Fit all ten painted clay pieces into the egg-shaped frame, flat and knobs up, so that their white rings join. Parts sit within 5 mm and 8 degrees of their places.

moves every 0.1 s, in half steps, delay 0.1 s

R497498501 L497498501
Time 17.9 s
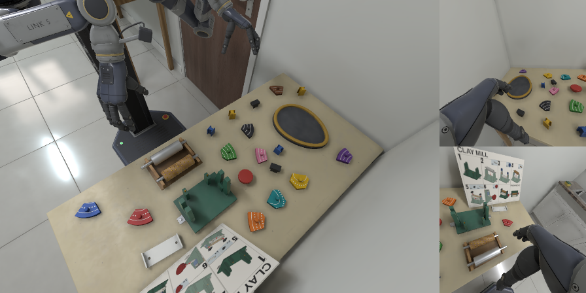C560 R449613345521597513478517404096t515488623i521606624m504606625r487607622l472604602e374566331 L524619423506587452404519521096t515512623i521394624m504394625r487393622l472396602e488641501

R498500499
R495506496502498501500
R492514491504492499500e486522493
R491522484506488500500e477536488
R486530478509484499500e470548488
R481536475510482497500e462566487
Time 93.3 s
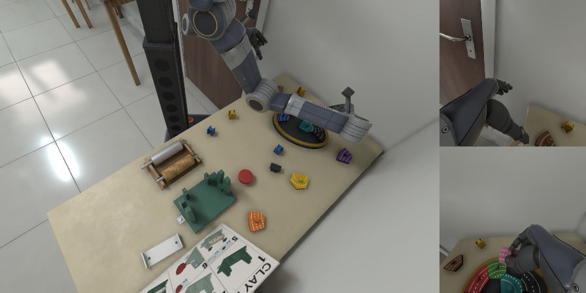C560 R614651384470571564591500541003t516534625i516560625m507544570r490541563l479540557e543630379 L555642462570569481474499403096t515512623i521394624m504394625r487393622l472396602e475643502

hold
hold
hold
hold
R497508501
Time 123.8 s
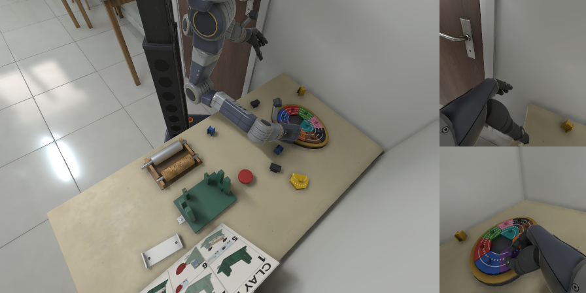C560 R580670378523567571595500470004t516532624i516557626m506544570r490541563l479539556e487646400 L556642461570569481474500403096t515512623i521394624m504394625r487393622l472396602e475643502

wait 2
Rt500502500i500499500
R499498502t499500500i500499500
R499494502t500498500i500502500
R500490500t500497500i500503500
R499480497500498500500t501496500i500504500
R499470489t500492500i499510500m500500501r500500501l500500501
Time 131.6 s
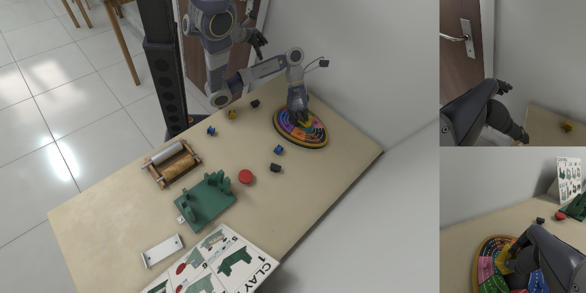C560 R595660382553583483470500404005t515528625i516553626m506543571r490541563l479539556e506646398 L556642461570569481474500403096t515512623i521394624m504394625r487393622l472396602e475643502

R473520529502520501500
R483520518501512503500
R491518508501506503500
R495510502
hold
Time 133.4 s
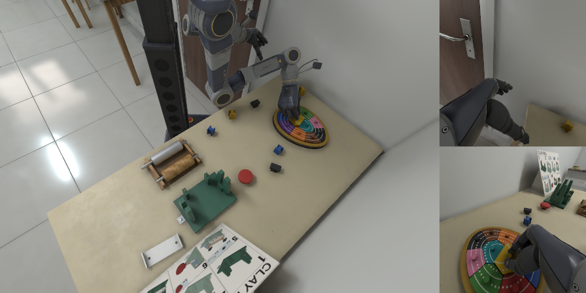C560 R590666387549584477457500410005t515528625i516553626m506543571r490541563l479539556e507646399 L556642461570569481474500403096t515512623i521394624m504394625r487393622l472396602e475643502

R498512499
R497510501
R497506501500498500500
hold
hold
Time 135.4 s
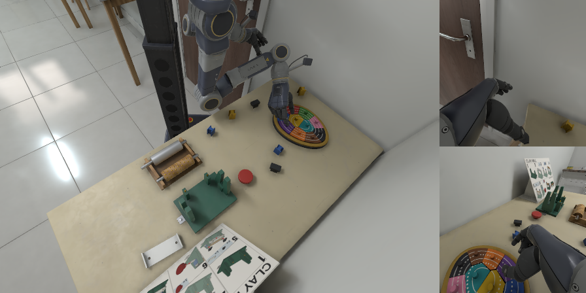C560 R575655376554580472453500412031t515515624i515578625m506543574r490541566l479539559e496647392 L556642461570569481474500403096t515512623i521394624m504394625r487393622l472396602e475643502

R422484444492508491500
R422486444493508489500e414474447
R421486446495510490500
R427486447494508492500e414460466
R437488455494506494500e420458494
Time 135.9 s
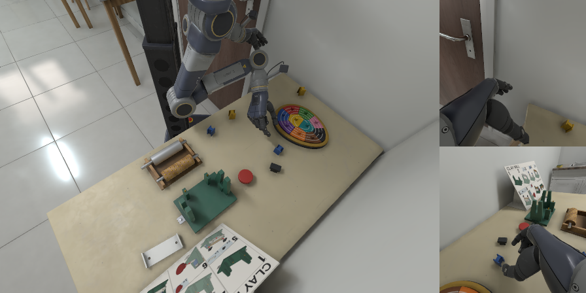C560 R554651359558573464446501416030t515516624i515578625m506543574r490540566l479539559e472641379 L556642461570569481474500403096t515512623i521394624m504394625r487393622l472396602e476643502

R450490468495506496500e432464513
R467492480497506497500e456476512
R481494487e475486504
R491498495
R496500499498500499500
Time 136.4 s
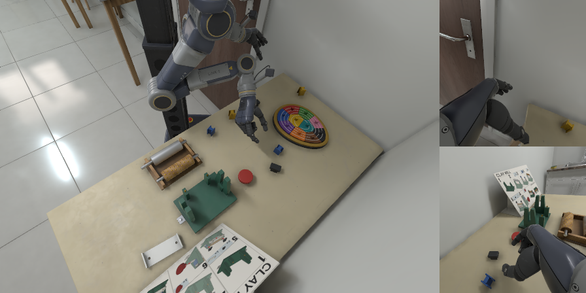C560 R544649351559570459443500418030t515516624i515578625m506543574r490540566l479539559e457632379 L555642461570569481474500403096t515512623i521394624m504394625r487393622l472396602e475643502

hold
R500498500500500500500
R501498503
hold
hold
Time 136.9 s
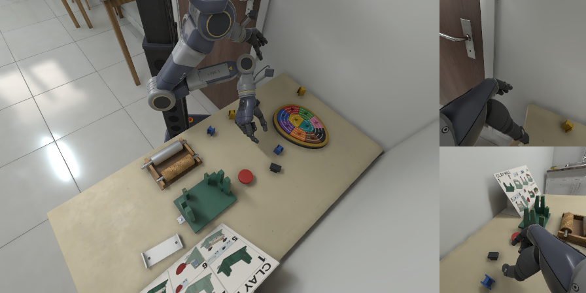C560 R544649351559569459443500418030t515516624i515578625m506543574r490540566l479539559e456632379 L556642461570569481474500403096t515512623i521394624m504394625r487393622l472396602e475643502

hold
hold
hold
hold
hold
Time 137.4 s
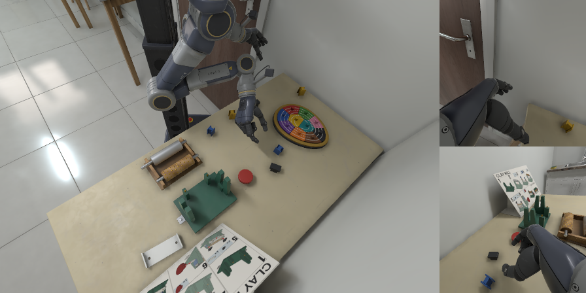C560 R544649351559569459443500418030t515516624i515578625m506543574r490540566l479539559e456632379 L556642461570569481474500403096t515512623i521394624m504394625r487393622l472396602e475643502

hold
hold
hold
hold
hold
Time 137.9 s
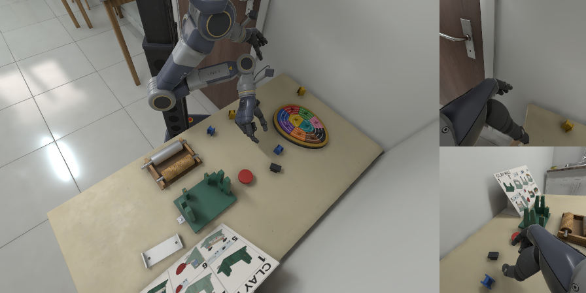C560 R544649351559569459443500418030t515516624i515578625m506543574r490540566l479539559e456632379 L556642461570569481474500403096t515512623i521394624m504394625r487393622l472396602e475643502

done
